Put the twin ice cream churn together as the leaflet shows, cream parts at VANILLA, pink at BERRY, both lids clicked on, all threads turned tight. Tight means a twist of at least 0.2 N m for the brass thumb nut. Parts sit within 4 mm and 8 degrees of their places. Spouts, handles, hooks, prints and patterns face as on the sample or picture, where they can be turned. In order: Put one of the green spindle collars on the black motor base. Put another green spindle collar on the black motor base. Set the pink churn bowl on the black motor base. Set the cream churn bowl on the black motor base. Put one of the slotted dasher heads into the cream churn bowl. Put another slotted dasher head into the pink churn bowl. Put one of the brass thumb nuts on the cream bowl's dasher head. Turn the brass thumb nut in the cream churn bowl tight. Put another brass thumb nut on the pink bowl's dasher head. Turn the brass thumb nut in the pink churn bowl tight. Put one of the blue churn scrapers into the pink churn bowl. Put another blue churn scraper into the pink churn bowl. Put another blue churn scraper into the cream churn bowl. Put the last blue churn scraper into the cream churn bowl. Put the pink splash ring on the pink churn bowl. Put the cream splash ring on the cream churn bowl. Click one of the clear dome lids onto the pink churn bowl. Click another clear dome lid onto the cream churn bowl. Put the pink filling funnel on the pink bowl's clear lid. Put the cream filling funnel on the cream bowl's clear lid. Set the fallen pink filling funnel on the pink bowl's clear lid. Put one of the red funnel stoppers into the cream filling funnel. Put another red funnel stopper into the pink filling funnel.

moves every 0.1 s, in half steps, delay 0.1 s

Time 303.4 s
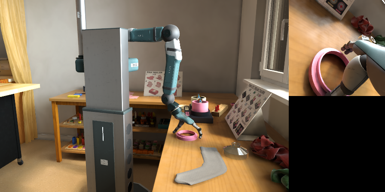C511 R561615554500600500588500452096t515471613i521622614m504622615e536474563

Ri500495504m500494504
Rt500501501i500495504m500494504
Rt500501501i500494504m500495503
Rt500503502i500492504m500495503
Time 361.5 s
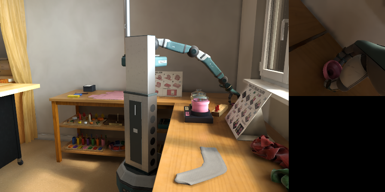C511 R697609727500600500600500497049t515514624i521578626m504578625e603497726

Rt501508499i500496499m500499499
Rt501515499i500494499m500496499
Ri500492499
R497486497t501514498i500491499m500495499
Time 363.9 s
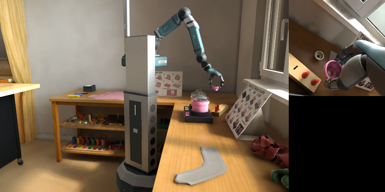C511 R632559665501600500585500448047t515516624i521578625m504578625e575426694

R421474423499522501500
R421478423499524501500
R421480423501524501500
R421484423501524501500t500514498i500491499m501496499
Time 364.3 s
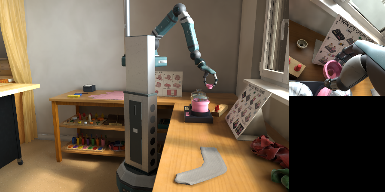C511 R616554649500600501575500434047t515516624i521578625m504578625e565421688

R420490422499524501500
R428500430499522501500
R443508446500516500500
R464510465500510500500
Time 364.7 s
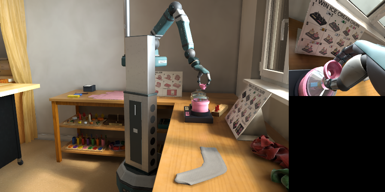C511 R602554635500600501564500423047t514516624i521578625m504578625e558420682

R482506484
hold
R499500499500500500500
hold
R499506499500502500500
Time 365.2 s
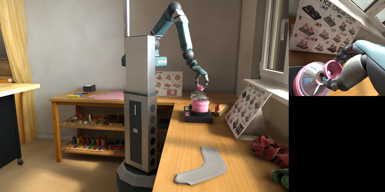C511 R600555633500600501562500422047t514516624i521578625m504578625e557421680

R497520500501504499500
R499526501501504499500
R499526501501504499500
R499520501
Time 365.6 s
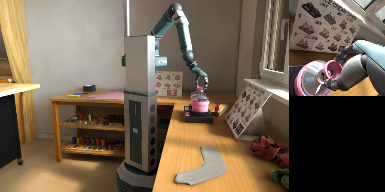C511 R599559633501600501560500420047t514516624i521578625m504578625e559424678

R499520501500500500500
R500520500
hold
Rt502512498i499492499m500495500
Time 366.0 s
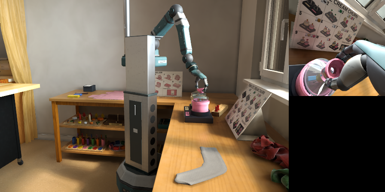C511 R599562633501600502560500420041t515520624i521575625m504576625e560427676

Rt501510499i500493499m500494500
Rt500504500m500495500
Rt499500500i500499500
Rt500499500
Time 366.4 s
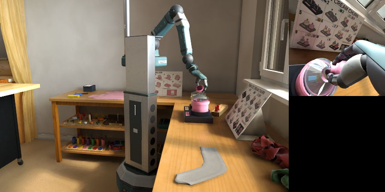C511 R599563633501600502560500420026t516529623i521566624m504573625e560427676

Rm500499500
Ri500502500m500502500
Rt500499500i500504500m500505500
Rt500496500i500506500m500506500
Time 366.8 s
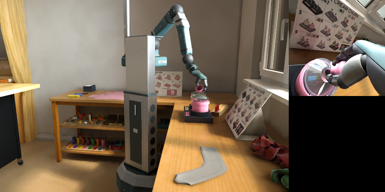C511 R599563633501600502560500420028t516527623i521568624m504573625e560427676

Rt500481501i500518501m500516500
Rt500478501i500520501m500515500
Rt499481501
Ri500508500
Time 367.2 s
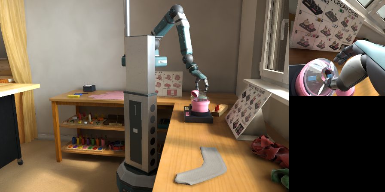C511 R599562633501600502560500420063t516510624i521586626m504589625e560427676

Rt500495500
Rt500498500
hold
hold
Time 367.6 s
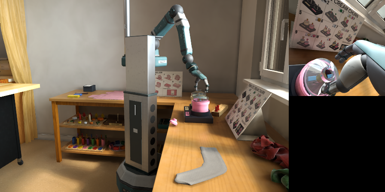C511 R599563633501600502560500420073t515502624i521591626m504591625e560427676

hold
hold
hold
hold
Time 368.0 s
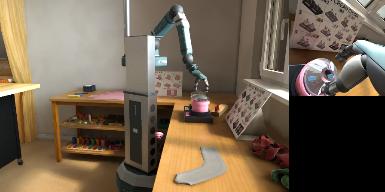C511 R599563633501600502560500420074t515502624i521591626m504591625e560427676

R512482516500496500500
R527466533500490500500
R548470554499482501500
R566486567499476501500
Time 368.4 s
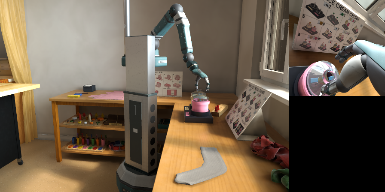C511 R603558638501600501564500423074t515502624i521591626m504591625e561423682

R581510568500476500500
R589530559500476500500
R594544548500478500500
R597550536500480500500
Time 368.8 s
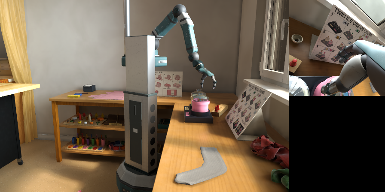C511 R620561651500600501577501436074t515502624i521591626m504591625e572428686

R599552525499484499500
R599554519499486499500
R598558513499486499500
R597560509499488499500
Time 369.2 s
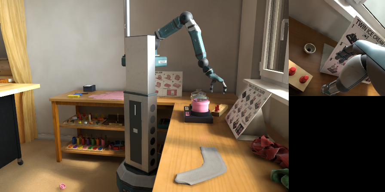C511 R640573656500600501584501446074t515502624i521591626m504591625e584442688

R597560506499490499500
R594562507499490499500
R588566504499492499500
R582568504499492499500
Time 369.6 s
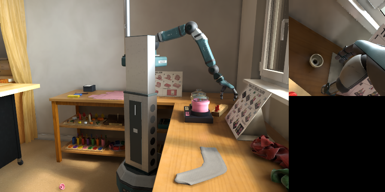C511 R660586657500600500588501453074t515502624i521591625m504591625e593461689

R565560502499494499500
R544546502
R521526500
hold
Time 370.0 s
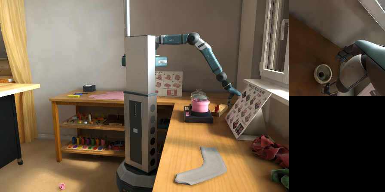C511 R673598658499600500590501457074t515502624i521591625m504591625e596476691

hold
hold
R501514501500500500500
R503528500
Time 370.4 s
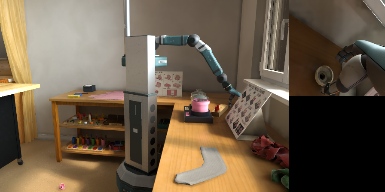C511 R673598658500600500590500457074t515502624i521591625m504591625e596478691

R500536500
R500536500
R500532500
R500526500
